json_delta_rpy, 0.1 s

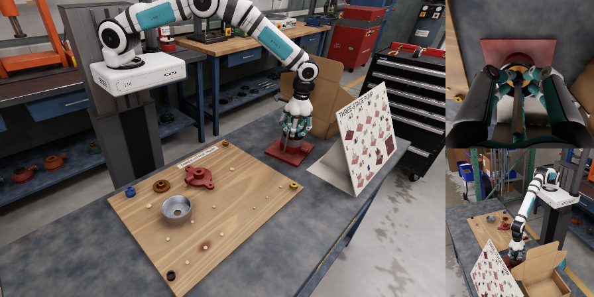R 619 407 96, -1 0 -100, 71 70 0, 35, tips 0 -24 146, 22 -7 146, 14 20 147, -16 22 147, -25 -8 146. Base. Camera 1030 -377 609, -59 56 -59, 68 73 1

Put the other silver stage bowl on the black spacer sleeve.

{"arm": {"position": {"x": 0.4, "y": -0.2, "z": 17.2}, "grip": 0.32, "thumb": {"thumb_x": 0.0, "thumb_y": -3.3, "thumb_z": 0.0}, "index": {"index_x": 3.3, "index_y": -0.8, "index_z": -0.3}, "middle": {"middle_x": 1.9, "middle_y": 2.8, "middle_z": 0.0}, "ring": {"ring_x": -2.3, "ring_y": 2.9, "ring_z": -0.1}, "little": {"little_x": -3.8, "little_y": -1.0, "little_z": 0.0}}}
